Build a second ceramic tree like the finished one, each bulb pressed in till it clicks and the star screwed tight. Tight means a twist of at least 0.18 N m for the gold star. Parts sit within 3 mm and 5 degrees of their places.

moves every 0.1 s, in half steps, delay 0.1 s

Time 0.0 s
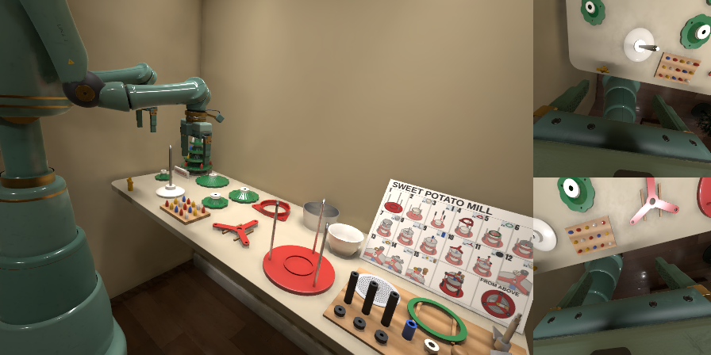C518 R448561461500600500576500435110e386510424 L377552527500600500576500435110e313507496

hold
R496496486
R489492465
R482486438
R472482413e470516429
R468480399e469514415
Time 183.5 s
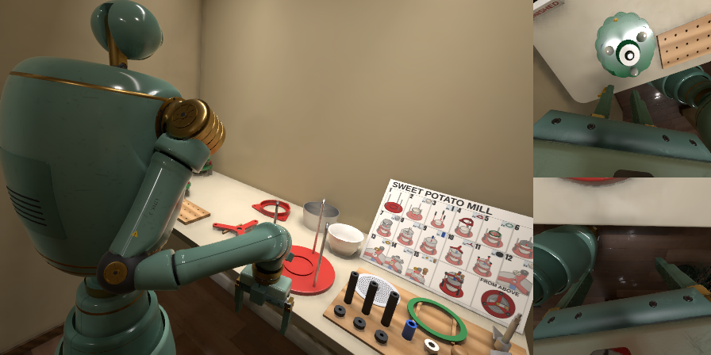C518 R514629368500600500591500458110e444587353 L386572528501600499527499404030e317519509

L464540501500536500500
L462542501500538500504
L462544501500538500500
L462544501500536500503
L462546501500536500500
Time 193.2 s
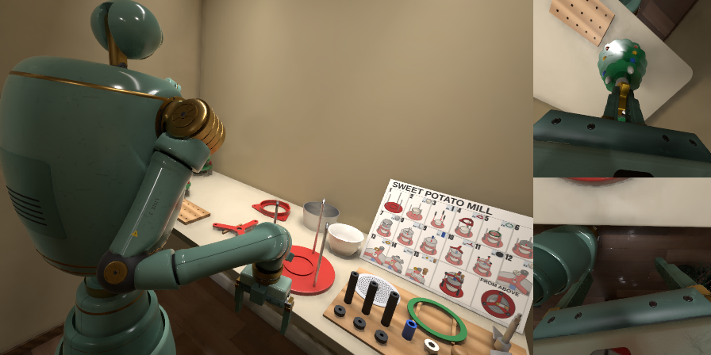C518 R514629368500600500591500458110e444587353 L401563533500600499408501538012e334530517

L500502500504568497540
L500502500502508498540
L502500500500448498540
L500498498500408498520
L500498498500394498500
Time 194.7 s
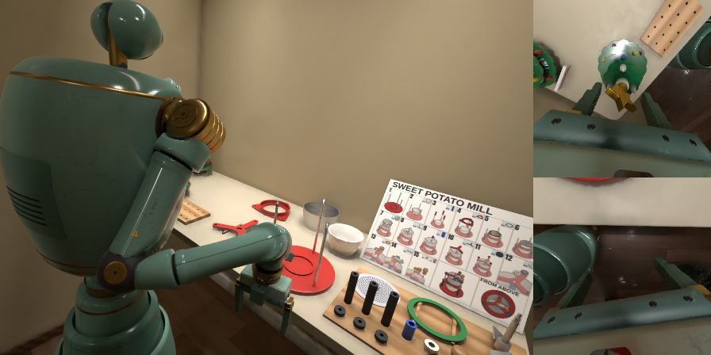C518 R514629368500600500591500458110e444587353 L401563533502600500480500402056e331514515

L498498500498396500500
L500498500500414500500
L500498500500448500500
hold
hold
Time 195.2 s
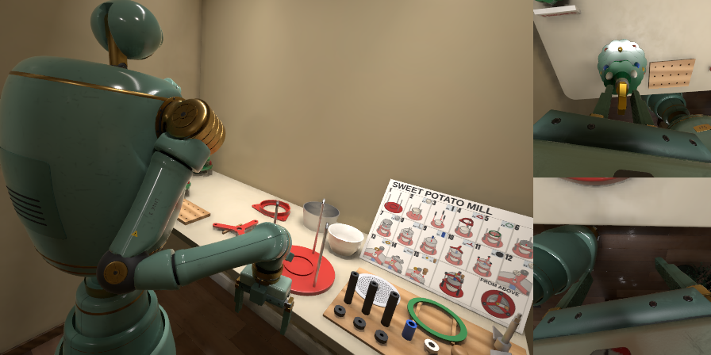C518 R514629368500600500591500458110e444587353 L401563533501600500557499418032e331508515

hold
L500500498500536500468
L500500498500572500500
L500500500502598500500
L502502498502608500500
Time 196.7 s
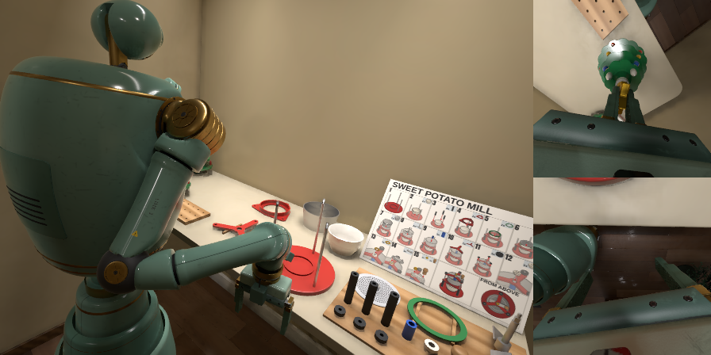C518 R514629368500600500591500458110e444587353 L401563533501600499401501511012e333525517

L500500498504604497500
L500500498504582497540
L500500498502518498540
L500500498502452498540
L502498500500408498525e492482499
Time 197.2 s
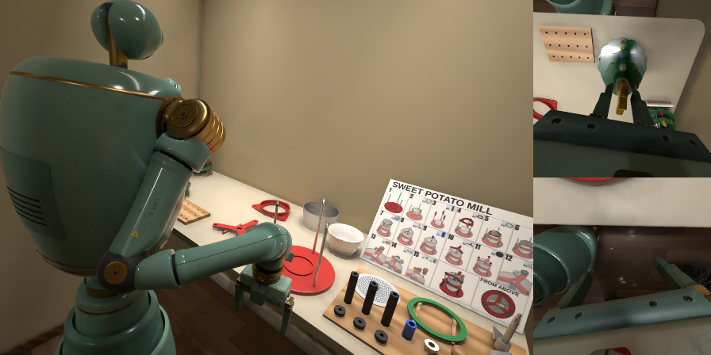C518 R514629368500600500591500458110e444587353 L401564533501600500433501574047e334530516

L502500500498392498500
L500500500498386498500
L500498500500386498500
L500498498500386500500
L500498498498388500500
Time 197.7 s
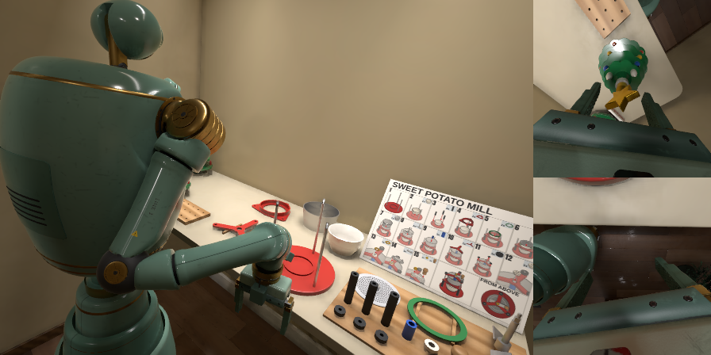C518 R514629368500600500591500458110e444587353 L401564533502600500401502488072e332523516

L500498500498388498500
L500500502498386498500
L500500500498386500500
L500498500498388500483
L500498500498388500500
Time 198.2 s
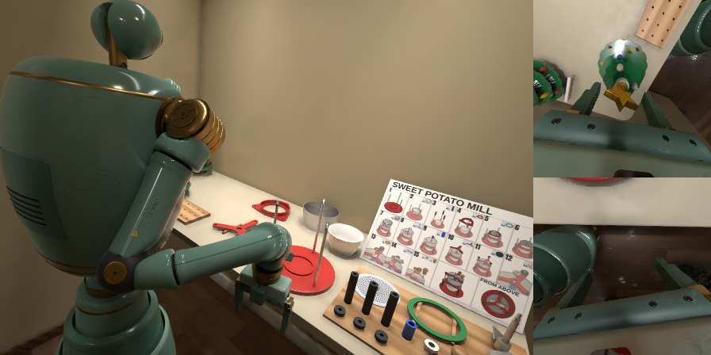C518 R514629368500600500591500458110e444587353 L401564533502600500460501408072e331515516

L500498500500388498460
L498498500500398498500
L498500500498418500468
L500500500498482500500
L502500500500550500500
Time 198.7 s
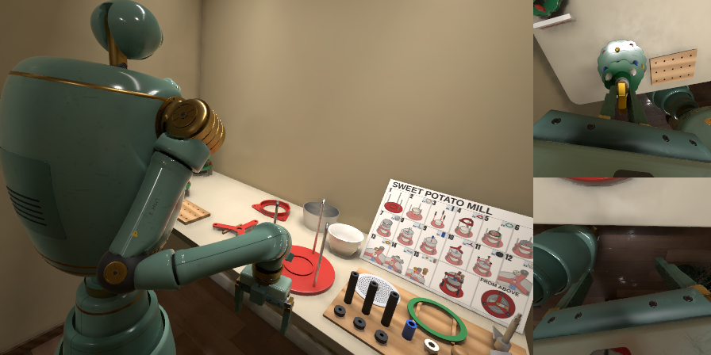C518 R514629368500600500591500458110e444587353 L401563533502600500550499413012e331509515

L502500500502592500500
L502500500502610500500
L502500498502616500500
L502500498502616500500
L502500498502616500500
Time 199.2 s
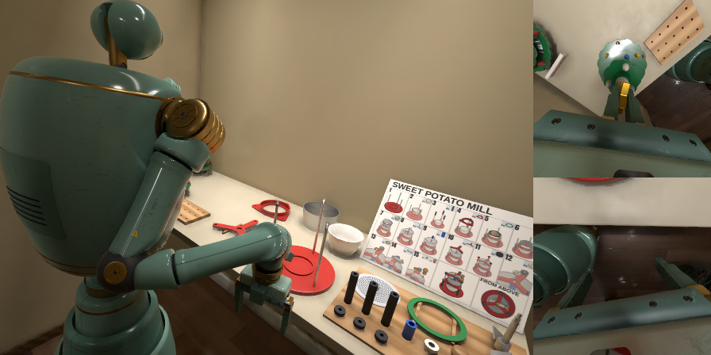C518 R514629368500600500591500458110e444587353 L401563533502600499478500402012e331514515

L502500498504616499500
L502500498504616499500
L502500498504616499500e506538503
L502500498504616499500
L500500498504616497500
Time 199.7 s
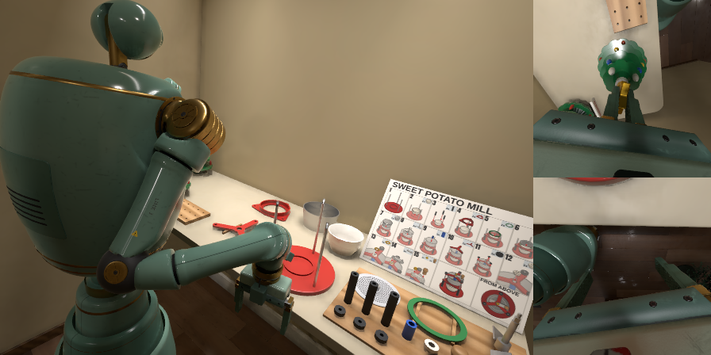C518 R514629368500600500591500458110e444587353 L401563533501600499405501469012e332521516

L500500498504616497500
L500498498504614497500
L500498498504606497500
L500498498504590497500
L500498498502554498500
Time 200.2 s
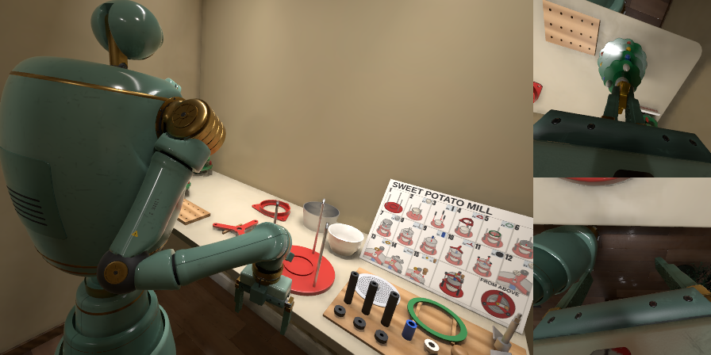C518 R514629368500600500591500458110e444587353 L401563533500600499424501565012e334529517

L500498498502522498500
hold
hold
L500498498502466498540
L500498498500428498540
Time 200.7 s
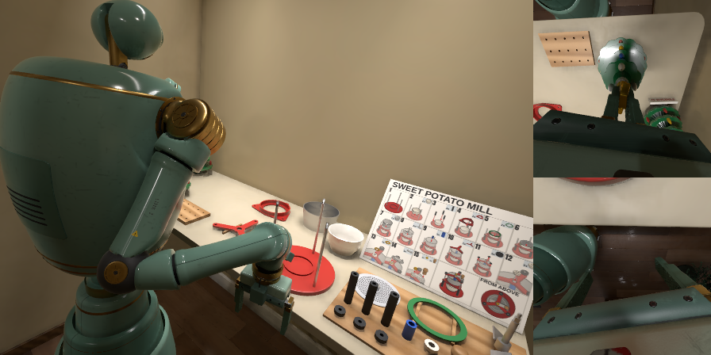C518 R514629368500600500591500458110e444587353 L401564533501600500442501581012e334531517

L500498500499404496540e488482498
L500500500500392498500
L500500500498388500500
L500498498498386498500
L500498500500386498500
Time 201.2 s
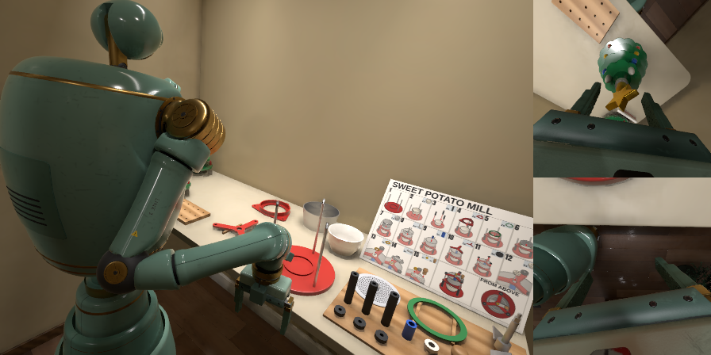C518 R514629368500600500591500458110e444587353 L401564533501600500400501509072e332524516

L500500500500388500500
L500500500498388500500
L500498500498386498500
L500498500498386498500
L500498500498388500484
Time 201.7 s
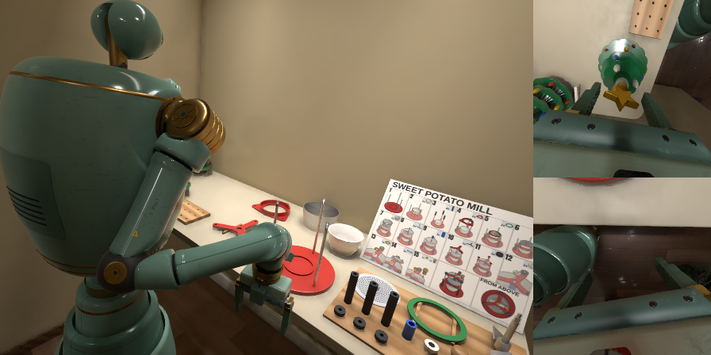C518 R514629368500600500591500458110e444587353 L401564533502600500442501419072e331516516

L500498500498388500500
L500498500500390498468
L500500500500396498500
L500500500498418500468
L500498500498482500500
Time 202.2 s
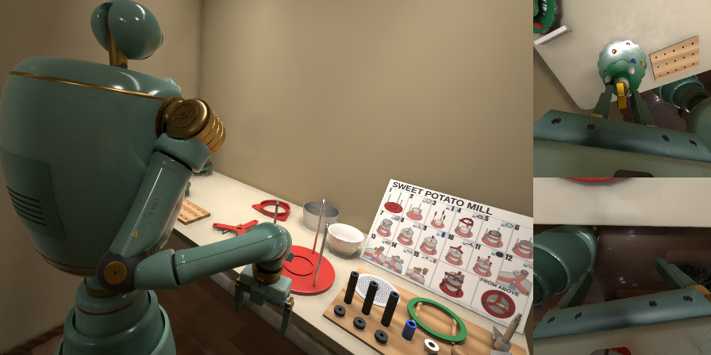C518 R514629368500600500591500458110e444587353 L401564533502600501538500407032e331509515

L500500500500550500500
L500500498502594500500
L500498498502608500500
L500498498502614502500
L500498498502614500500
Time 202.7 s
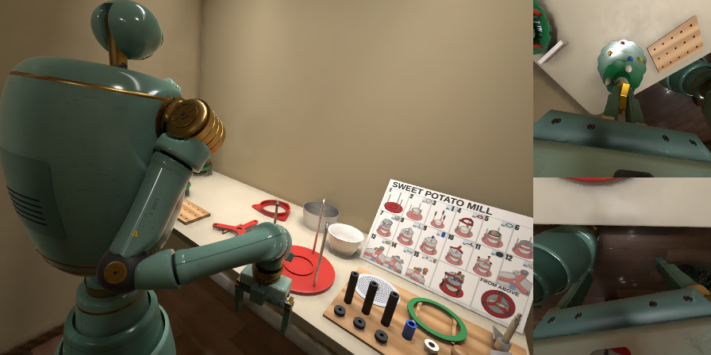C518 R514629368500600500591500458110e444587353 L401564533502600500498500400012e331512515

L500498498502614500500
L500498498504614499500
L500498498504614499500e500536502
L500498498504612499500
L500498498504614499500
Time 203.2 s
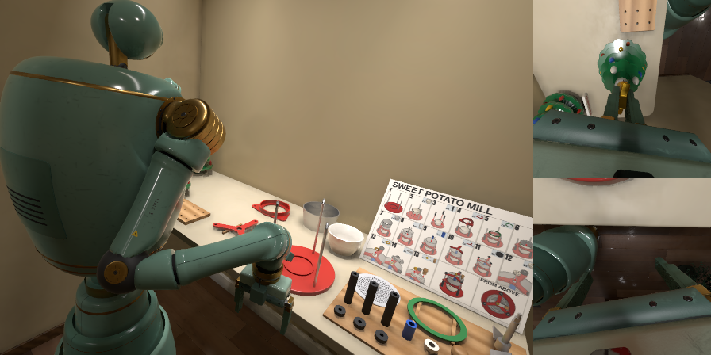C518 R514629368500600500591500458110e444587353 L401564533501600499413501451012e331520516

L500498498504614499500
L500498500504614497500
L500498500504610497500
L500498498504602497500
L500498498503582496540
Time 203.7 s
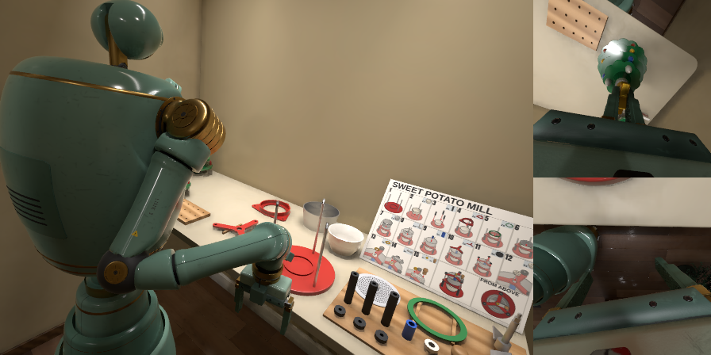C518 R514629368500600500591500458110e444587353 L401564533500600499414501551012e333527517

L500498498503518496540
L500498498502450498540
L500498500500408498525e492482499
L502500500498392498500
L500500500498386498500
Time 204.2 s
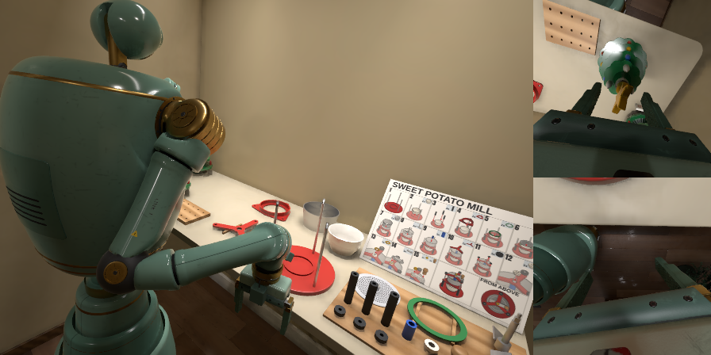C518 R514629368500600500591500458110e444587353 L401563533502600500413501549072e333528516

L500498500498386500500
L500498498498386500500
L502500500498386500500
L500500500500388500500
L500498500500388498500
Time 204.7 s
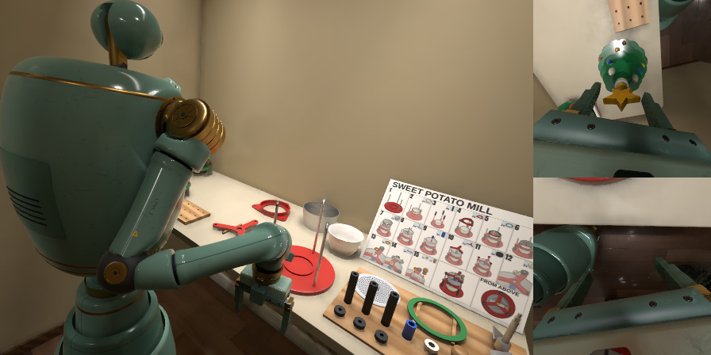C518 R514629368500600500591500458110e444587353 L401564533502600500414501449072e331520516

L500498500498386498500
L500498500498386498483
L500498500498386500500
L498498500498388500464
L498500500498396500500
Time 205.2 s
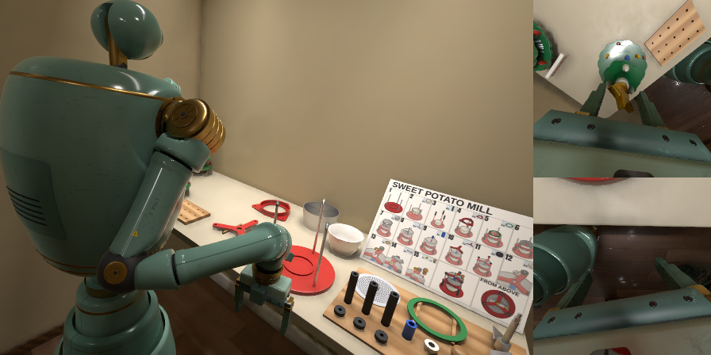C518 R514629368500600500591500458110e444587353 L401563533502600500500500400055e331512515

L500500500500414500500
L500498500500448500500
hold
hold
hold
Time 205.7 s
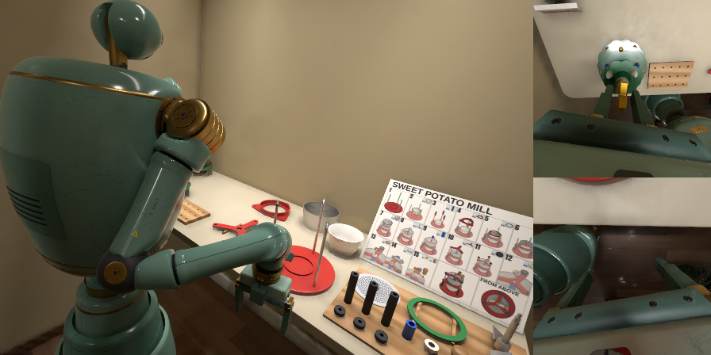C518 R514629368500600500591500458110e444587353 L401563533501600500558499419032e331508514

L500500500500536500468
L502500500500572500500
L500500498502596500500
L500500498502608500500
L500500498502614500500
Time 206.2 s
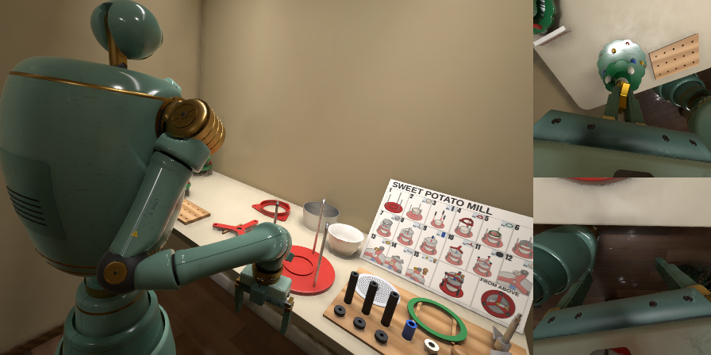C518 R514629368500600500591500458110e444587353 L401563533502600500518500402011e331511515

L500500498502614500500
L500500498502614500500
L500500498502614500500
L500500498504614499500
L500500498504614499500
